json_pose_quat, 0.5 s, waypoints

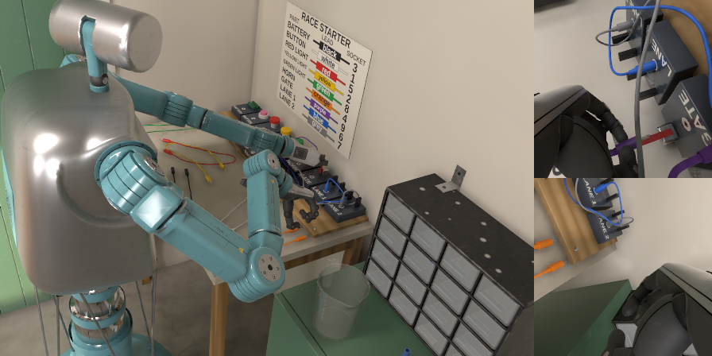R 502 -199 134, 7 -42 -91, 99 16 0, 12, tips 18 28 107, 17 66 108, 6 44 75. L 740 92 112, 78 41 -47, -50 86 -8, 1, tips 18 -35 106, 19 -56 108, 6 -45 63. Base. Camera -137 -1006 994, 44 69 -58, 87 -48 9
{"right": {"position": [0.502, -0.199, 0.134], "rotation": [0.166, 0.634, 0.742, -0.140], "gripper": 0.012, "thumb": [0.018, 0.028, 0.107], "index": [0.017, 0.066, 0.108], "middle": [0.006, 0.044, 0.075]}, "left": {"position": [0.740, 0.092, 0.112], "rotation": [0.507, -0.243, 0.821, 0.100], "gripper": 0.001, "thumb": [0.018, -0.035, 0.106], "index": [0.019, -0.056, 0.108], "middle": [0.006, -0.045, 0.063]}, "base": [0.000, 0.000, 0.000]}

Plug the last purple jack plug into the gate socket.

{"right": {"thumb": [0.017, 0.027, 0.106]}, "left": {"position": [0.740, 0.093, 0.112], "rotation": [0.506, -0.244, 0.821, 0.099], "gripper": 0.000, "thumb": [0.018, -0.040, 0.104], "index": [0.020, -0.050, 0.106]}}
